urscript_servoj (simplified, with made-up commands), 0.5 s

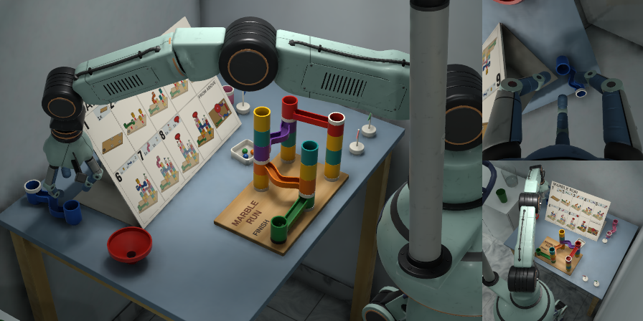R joints -34 63 42 -13 62 7, 600 380 123, 18 -3 -98, 84 52 13, 44, tips 0 -30 147, 26 15 146, -26 15 147. Torso joints 272. Base. Camera -413 1120 1202, 47 -60 -65, -80 -61 -1
servoj([-0.5920, 1.0977, 0.7315, -0.2284, 1.0735, 0.1305])
rq_move(176)
set_thumb([0.000, -0.030, 0.147])
set_index([0.026, 0.015, 0.146])
set_middle([-0.026, 0.015, 0.147])
set_torso([0.272])
set_base([0.000, 0.000, 0.0000])

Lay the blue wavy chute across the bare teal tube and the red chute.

servoj([-0.5713, 1.2171, 0.5824, -0.2231, 1.0892, 0.1082])
set_index([0.027, 0.016, 0.146])
set_middle([-0.026, 0.014, 0.147])
set_base([0.000, 0.000, 0.0001])
